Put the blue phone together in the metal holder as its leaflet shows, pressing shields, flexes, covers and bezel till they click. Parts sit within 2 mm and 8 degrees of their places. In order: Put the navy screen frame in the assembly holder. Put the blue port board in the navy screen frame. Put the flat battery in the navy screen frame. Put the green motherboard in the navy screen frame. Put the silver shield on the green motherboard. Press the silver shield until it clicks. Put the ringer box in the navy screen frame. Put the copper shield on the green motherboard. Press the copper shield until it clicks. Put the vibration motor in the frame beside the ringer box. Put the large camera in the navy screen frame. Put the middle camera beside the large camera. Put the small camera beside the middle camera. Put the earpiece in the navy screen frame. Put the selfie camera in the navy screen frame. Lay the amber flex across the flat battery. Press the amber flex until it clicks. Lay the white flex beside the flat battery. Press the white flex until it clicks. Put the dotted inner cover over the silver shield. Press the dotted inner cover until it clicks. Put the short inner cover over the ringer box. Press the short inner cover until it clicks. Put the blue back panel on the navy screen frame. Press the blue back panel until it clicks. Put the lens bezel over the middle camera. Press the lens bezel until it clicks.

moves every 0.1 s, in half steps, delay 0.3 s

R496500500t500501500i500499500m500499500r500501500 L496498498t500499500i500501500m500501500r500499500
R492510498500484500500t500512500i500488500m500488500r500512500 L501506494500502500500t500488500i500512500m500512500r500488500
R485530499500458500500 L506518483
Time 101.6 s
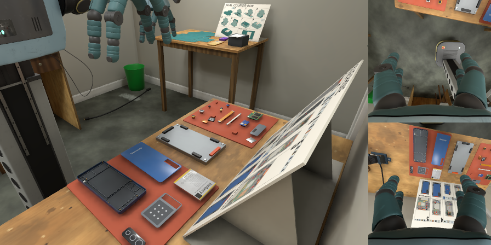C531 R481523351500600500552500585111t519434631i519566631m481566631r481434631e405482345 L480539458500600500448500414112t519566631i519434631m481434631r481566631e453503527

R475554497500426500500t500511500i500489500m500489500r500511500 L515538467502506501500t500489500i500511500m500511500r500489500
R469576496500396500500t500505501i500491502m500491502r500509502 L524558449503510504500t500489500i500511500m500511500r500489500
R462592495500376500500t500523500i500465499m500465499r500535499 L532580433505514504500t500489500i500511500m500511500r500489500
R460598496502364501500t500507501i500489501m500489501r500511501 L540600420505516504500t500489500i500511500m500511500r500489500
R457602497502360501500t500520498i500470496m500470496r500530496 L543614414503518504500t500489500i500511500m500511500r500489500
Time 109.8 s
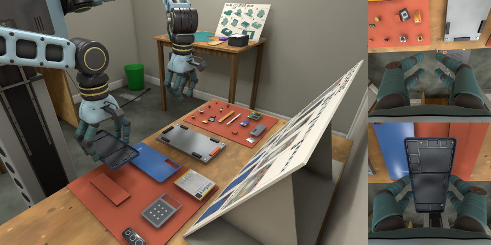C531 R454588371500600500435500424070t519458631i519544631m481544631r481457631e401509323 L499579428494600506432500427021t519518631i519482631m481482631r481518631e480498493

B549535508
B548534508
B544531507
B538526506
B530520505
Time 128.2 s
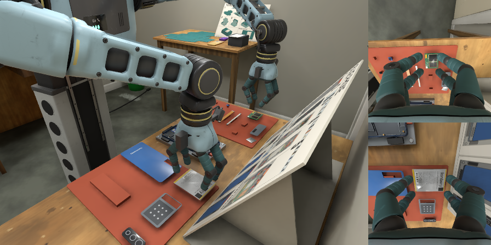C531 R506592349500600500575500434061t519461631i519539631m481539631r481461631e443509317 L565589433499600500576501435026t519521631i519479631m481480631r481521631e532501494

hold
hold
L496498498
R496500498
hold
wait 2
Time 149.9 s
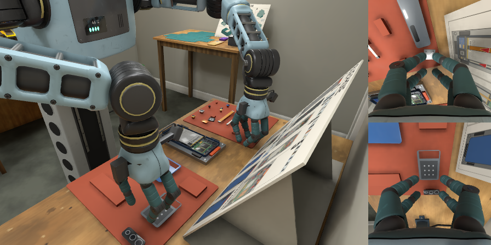C531 R483589327500600500575500434039t519472631i519527631m481527631r481472631e414507309 L546600392497600498554500416008t519511631i519487632m481488631r481512631e530513460

Lt500497499i500505498m500503499r500497499
L499502502t500495497i500509496m500506497r500495497
L499496502
L499488502m500505497r500495497e500486500
L499480502e501482498
L499476502e501484498
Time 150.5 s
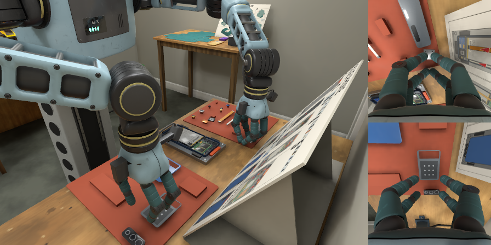C531 R483589327500600500575500434039t519472631i519527631m481527631r481472631e414507309 L546600392497600499554500416004t519509632i519489632m481494631r481507631e530513460

L498480504
hold
hold
hold
hold
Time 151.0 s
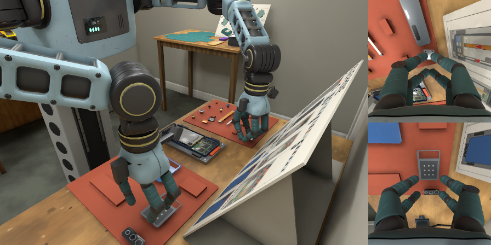C531 R483589327500600500575500434039t519472631i519527631m481527631r481472631e414507309 L546597392497600498554500416004t519509631i519489632m481494630r481506630e530510461

L499480502
L493462501500504500500
L470452499500530500500
L441456494500560500500
L414466490500588500500
L398478487500606500500
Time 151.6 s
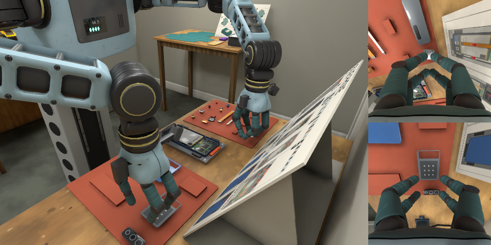C531 R483589327500600500575500434039t519472631i519527631m481527631r481472631e414507309 L546594392497600498554500416004t519509631i519489632m481494630r481506630e531508461

L389490487500614500500
L386498488500618500500
L386506488500618500500
L392514489499612502500
L418528492501584503500
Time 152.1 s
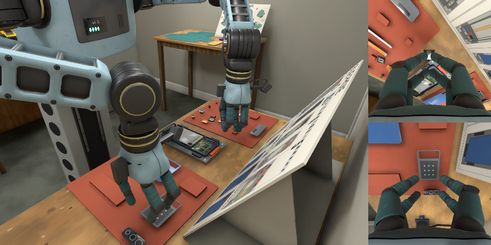C531 R483589327500600500575500434039t519472631i519527631m481527631r481472631e414507309 L531588389497600500502500400004t519509631i519489632m481494630r481506630e530504461

L449538496499552502500
L474532499
hold
hold
hold
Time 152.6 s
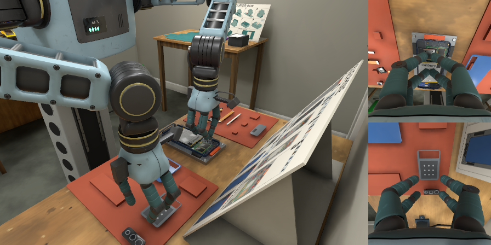C531 R483589326500600500575500434039t519472631i519527631m481527631r481472631e414507309 L512592387498600502439500421004t519509631i519489632m481494630r481506630e528506455

L498500504500500500500
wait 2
L501502503
L501506503
L501510503
L501510503
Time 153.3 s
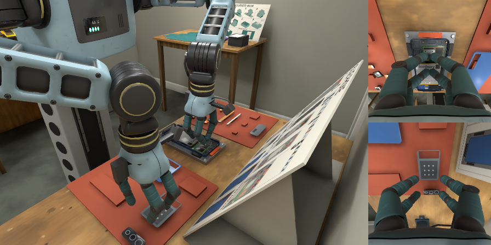C531 R483589327500600500575500434039t519472631i519527631m481527631r481472631e414507309 L511594387497600502436500423004t519509631i519489632m481494630r481506630e528508454

L499508502
hold
hold
hold
hold
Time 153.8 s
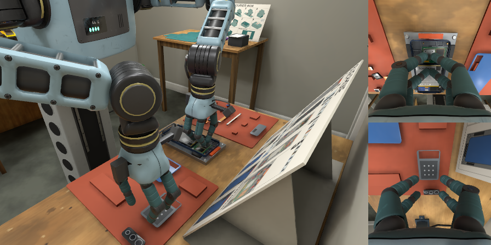C531 R483589327500600500575500434039t519472631i519527631m481527631r481472631e414507309 L511596387497600502436500423004t519509631i519489632m481494630r481506630e528509454

Lt500496498i500508496m500503498r500497498
Lt500499499i500504498m500500499r500500499
Lt500502500i500500499m500495501r500505501
Lt500503500i500499499m500494501r500506501
Lt500503500i500498500
hold
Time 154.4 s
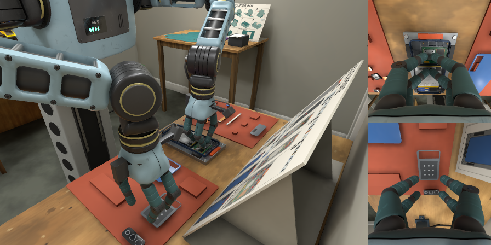C531 R483589327500600500575500434039t519472631i519527631m481527631r481472631e414507309 L511596387497600502436500423004t519510631i519489632m481493630r481507630e528509454

L499496502i500499500
L499492502
L499490502
hold
hold
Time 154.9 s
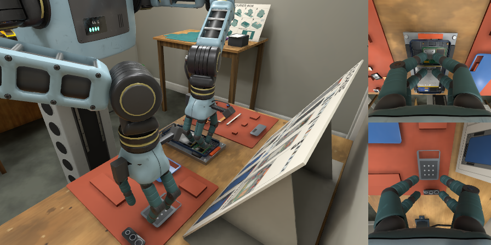C531 R483589327500600500575500434039t519472631i519527631m481527631r481472631e414507309 L511596387497600502436500423009t519513631i519488631m481487631r481512631e528509454

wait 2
L505498498499502497500t500495500i500505500m500505500r500495500
L512498493
L519500489498502495500t500495500i500505500m500505500r500495500
L519500487t500495500i500505500m500505500r500495500
L515500492497500496500t500498499i500503499m500503499r500497499
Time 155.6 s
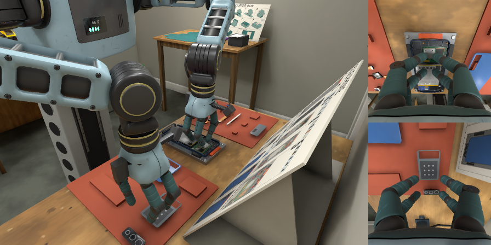C531 R483589327500600500575500434039t519472631i519527631m481527631r481472631e414507309 L511595387498600502436500423005t519511631i519489631m481489631r481511631e528508454

Lt500493497i500510495m500510495r500490495e500498496
L503504499t500492496i500512494m500512494r500488494
L499508502t500496499i500505498m500505498r500495498
L499512502t500497499
L499514502t500498499
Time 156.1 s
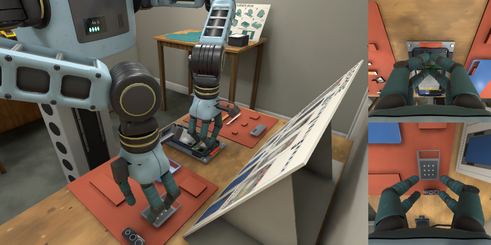C531 R483589327500600500575500434039t519472631i519527631m481527631r481472631e414507309 L515595384500600501435501424000t519506631i519494631m481494631r481506630e527508453

L499516502m500504498r500496498
L499516502i500504498
L500512504t500495498i500508497m500508497r500492497
Lt500489495i500516492m500517492r500484492
Lt500484492i500523487m500523487r500477487
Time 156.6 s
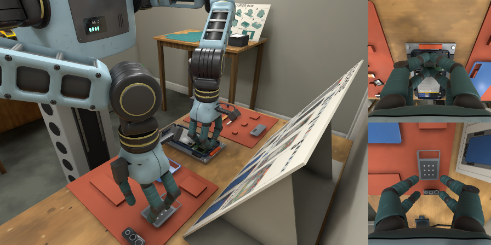C531 R483589327500600500575500434039t519472631i519527631m481527631r481472631e414507309 L514597384500600501435500424000t519506631i519494631m481494631r481506631e527509452

Lt500485492i500523487
hold
hold
L501514503
L501516503
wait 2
L501520503
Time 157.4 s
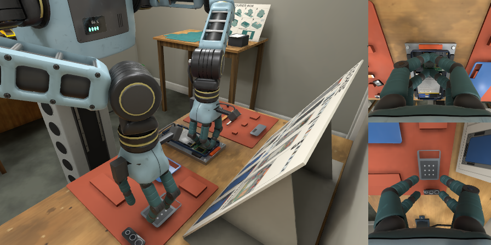C531 R483589327500600500575500434039t519472631i519527631m481527631r481472631e414507309 L515597384500600500435500424000t519505630i519495630m481495630r481505630e527510452

L501522503
hold
hold
L501526503
L500528504
hold
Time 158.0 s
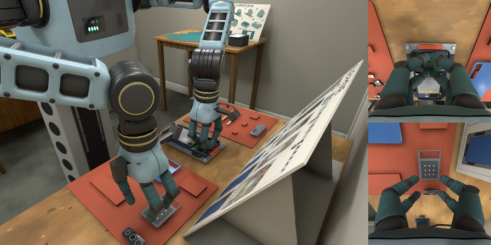C531 R483589327500600500575500434039t519472631i519527631m481527631r481472631e414507309 L515598384500600500436500424000t518505630i519495630m481495630r481505630e527510452

hold
L501530503
L501532503
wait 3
L500522504t500488494i500520489m500520489r500480489
L500512504t500494497i500511495m500510495r500490495
L500502504t500502501i500499500m500499500r500501500
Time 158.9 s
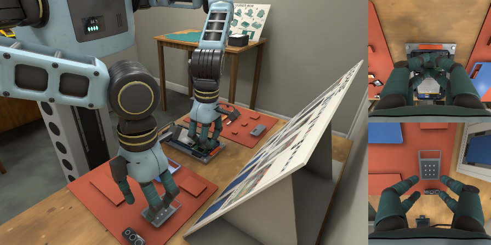C531 R483589327500600500575500434039t519472631i519527631m481527631r481472631e414507309 L514598384500600500436500423000t518505630i519495630m481495630r481505630e527510452

L500490504t500505501i500495501m500495501r500505501
L500480504
L500472504497500501500
L498474504
hold
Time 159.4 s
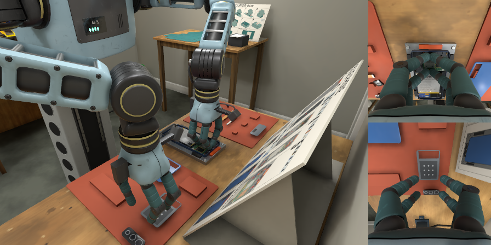C531 R484589326500600500575500434039t519472631i519527631m481527631r481472631e414507309 L515597384500600501435501424000t518509631i519492630m481491631r481509631e527509452

hold
hold
L499500502
hold
hold
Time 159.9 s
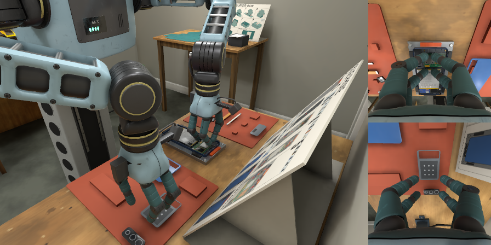C531 R483589326500600500575500434039t519472631i519527631m481527631r481472631e414507309 L515594384500600500435499424004t518510631i519490631m481490631r481510631e528507454

hold
L499490502
L499478502
L499470502
L498468504
L498476504
hold
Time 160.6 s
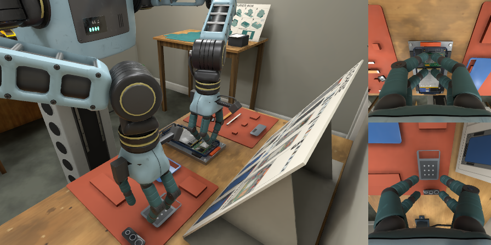C531 R483589327500600500575500434039t519472631i519527631m481527631r481472631e414507309 L515591384500600499435499424004t518510631i519490631m481490631r481510631e528506454

hold
hold
hold
Lt500501500
Lt500508503i500492503m500492503r500508503
Lt500526505i500474505m500474505r500526505
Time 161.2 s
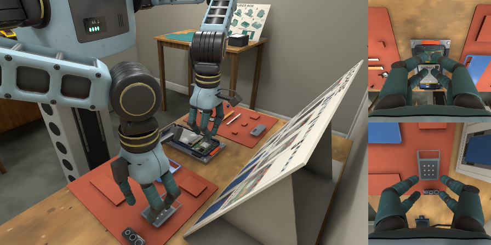C531 R483589327500600500575500434039t519472631i519527631m481527631r481472631e414507309 L515588384500600500435499424004t518510631i519490631m481490631r481510631e528505455

Lt500544503i500456503m500455503r500544503
Lt500547498i500452498m500452498r500548498
Lt500533495i500464495m500464495r500536495
hold
hold
hold
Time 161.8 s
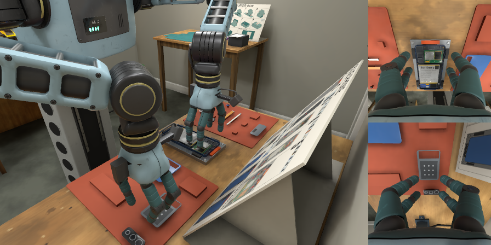C531 R483589327500600500575500434039t519472631i519527631m481527631r481472631e414507309 L515588384500600500435499424102t518561633i519442634m481442634r481557634e528505455

Lt500495500i500504500m500504500r500496500
Lt500495500i500505500
hold
Lt500496500i500504500m500504500r500496500
Lt500496500i500504500r500496500
Lt500496500i500504500m500503500
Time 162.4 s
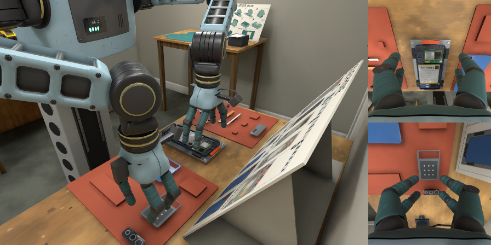C531 R483589327500600500575500434039t519472631i519527631m481527631r481472631e414507309 L515588384500600500435499424106t518561631i519439631m481439632r481561632e528505455

Lt500496499i500504499m500503499r500497499
Lt500496499i500504499m500503499r500497499
Lt500496500i500504500m500503500r500496500
Lt500494500i500505500m500505500r500495500
Lt500494500i500506500m500505500r500495500
Lt500495500r500495500
Lt500495500i500505500m500504500r500495500
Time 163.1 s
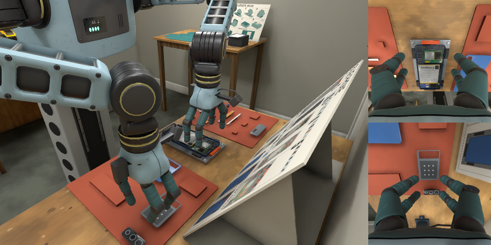C531 R483589327500600500575500434039t519472631i519527631m481527631r481472631e414507309 L515588384500600500435499424090t518553631i519446631m481445631r481555631e528505455

Lt500494498i500506500m500505500r500495500
Lt500495496i500506498m500505500r500495500
Lt500494491i500506496m500505500r500495499
Lt500495491i500506491m500505499r500495496
Lt500495492i500505491m500505496r500495493
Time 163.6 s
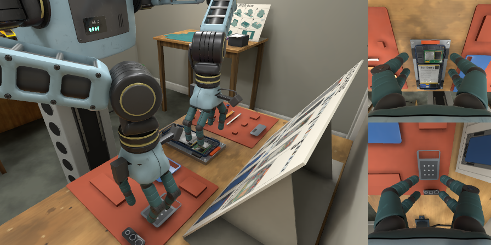C531 R483589327500600500575500434039t519472631i519527631m481527631r481472631e414507309 L515588384500600500435499424074t518544630i519454631m481451631r481548631e528505455

Lt500494493i500505492m500505493r500495491
Lt500493494i500506493m500505491r500495491
Lt500493494i500506494m500505491r500494492
Lt500494495i500506494m500505492r500494493
Lt500496496i500506494m500506493r500493494
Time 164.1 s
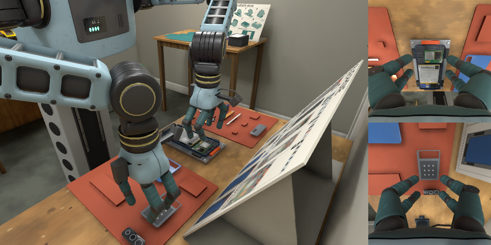C531 R483589327500600500575500434039t519472631i519527631m481527631r481472631e414507309 L515588384500600500435499424056t518535618i519463621m481459627r481540624e528505455

Lt500497497i500505495m500507494r500493494
Lt500497497i500504496m500507494r500494495
Lt500497498i500503497m500506495r500496496
Lt500496498i500503497m500505496r500497497
Lt500496499i500503498m500503497r500497497
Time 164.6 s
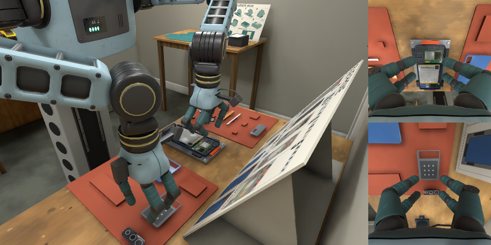C531 R483589327500600500575500434039t519472631i519527631m481527631r481472631e414507309 L515588384500600500435499424039t519527611i519472613m481468616r481530614e528505455

Lt500495500i500504499m500503498r500497498
Lt500495500i500504499m500503497r500497498
Lt500495500i500505499m500503498r500496499
Lt500495500i500505500m500503499r500496500
Lt500495500i500505500m500505500r500495500
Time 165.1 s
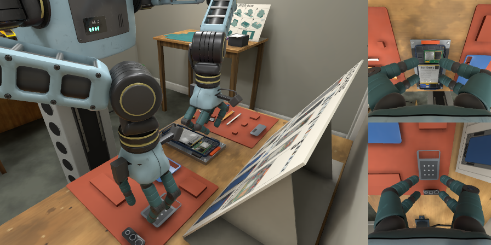C531 R483589327500600500575500434039t519472631i519527631m481527631r481472631e414507309 L515588384500600500435499424030t519522609i519476609m481474611r481526610e528505455

Lt500495500i500505500m500505500r500495500
Lt500495500i500505500m500505500r500495500
Lt500495500i500505500m500505500r500495500
Lt500495500i500505500m500505500r500495500
Lt500495500i500505500m500505500r500495500
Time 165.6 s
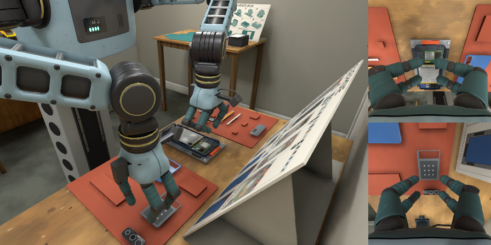C531 R483589327500600500575500434039t519472631i519527631m481527631r481472631e414507309 L515588384500600500435499424015t519514609i519482609m481479609r481520609e528505455

Lt500495500i500505500m500505500r500495500
Li500505500m500505500r500495500
Li500505500m500505500r500495500
Lt500499500i500505500m500505500r500495500
Lm500505500r500495500
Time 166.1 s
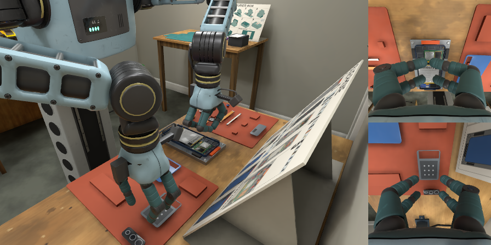C531 R483589327500600500575500434039t519472631i519527631m481527631r481472631e414507309 L515588384500600500435499424000t519506609i519490609m481486609r481512609e528505455

Lm500505500r500495500
Li500502499m500501500r500499500
Lt500497498i500504497m500502498r500498498
hold
hold
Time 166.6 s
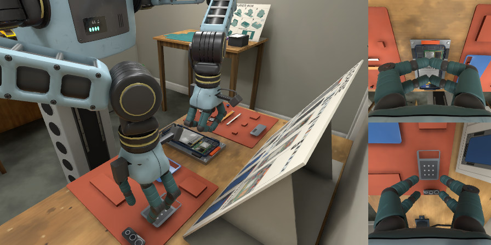C531 R483589327500600500575500434039t519472631i519527631m481527631r481472631e414507309 L515588384500600500435499424000t519505610i519493610m481493610r481506610e528505455

L491500509506500505500
L483500516512500512500t500498498
L476498522516500518500i500503497
L476498522517500519500
L481498517513500515500t500499499
L489500510t500499499
L495506506i500502498
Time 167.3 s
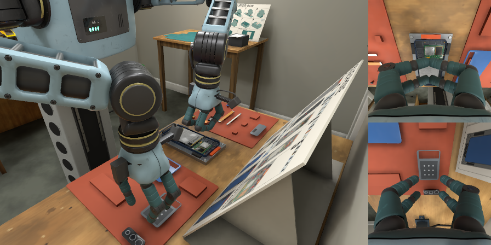C531 R483589327500600500575500434039t519472631i519527631m481527631r481472631e414507309 L512588387492599507435500424000t519505609i519493610m481493609r481506609e528506454

L498512504
L498518504
L498520504t500499499
L498522504
L499522502
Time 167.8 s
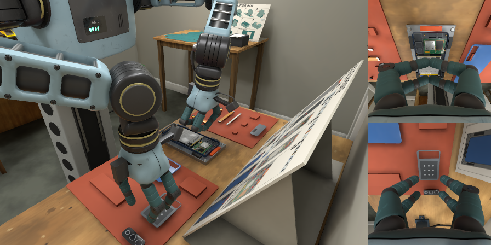C531 R483589327500600500575500434039t519472631i519527631m481527631r481472631e414507309 L510589388488599510435500424000t519505609i519493609m481493609r481506609e528507453

L499520502
L499520502
L499520502i500502498
L499520502t500500499
L499522502
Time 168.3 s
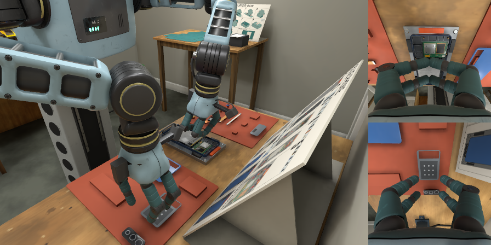C531 R483589327500600500575500434039t519472631i519527631m481527631r481472631e414507309 L510594388488599510436500424000t519506609i519493609m481493609r481506609e527510453

L500522504
L500520504t500499499e496504494
L498520504e496506494
L499520502
L499522502
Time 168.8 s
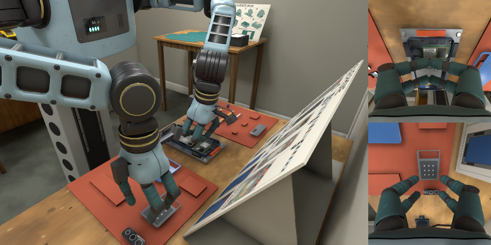C531 R483589327500600500575500434039t519472631i519527631m481527631r481472631e414507309 L510598388488599510435500424000t519506609i519493608m481493609r481506609e527512452

L499520502
L498520504
L498516504t500498499i500503498m500503498r500497498
Lt500495497i500508495m500507494r500493494
Lt500493496i500511493m500511491r500490491
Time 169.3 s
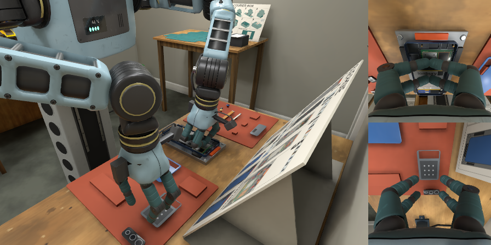C531 R483589327500600500575500434039t519472631i519527631m481527631r481472631e414507309 L510602388489599510436500424000t519506607i519493607m481493609r481506609e526514451

Lt500493497i500511494m500510492r500490492
hold
Li500510495
hold
Lt500493498i500511495
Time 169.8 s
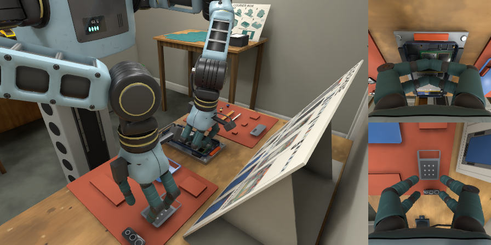C531 R483589327500600500575500434039t519472631i519527631m481527631r481472631e414507309 L510603388489599509435500424000t519504605i519494605m481494607r481505607e526514451

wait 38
L500492504t500494497m500508493r500492493
L500474509503504504500t500500499i500505498m500503497r500498497
L510454531502524501500t500508501i500495501m500494500r500507500
L518440560498548499500t500512501i500489501m500489502r500512502
L532448600495580497500
L543464629493606497500
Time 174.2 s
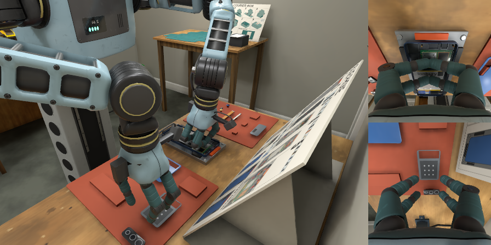C531 R483589326500600500575500434039t519472631i519527631m481527631r481472631e414507309 L510601388489599510434500424000t519505608i519494608m481494607r481505607e527512452

L551484648491624496500
L553496654490630498500e517468645
L549508649491628500500e506476647
L542518635493616501500
L529532598495584502500
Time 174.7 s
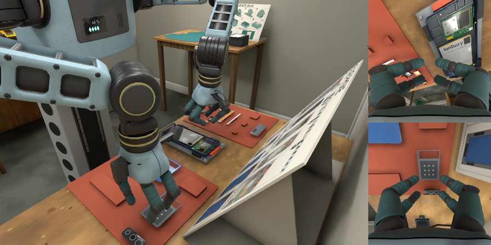C531 R483589327500600500575500434039t519472631i519527631m481527631r481472631e414507309 L517593406496599510406500466017t519516609i519483609m481484609r481516609e532505469

L516542559497548501500e495524553
L506534525
hold
hold
L498502504
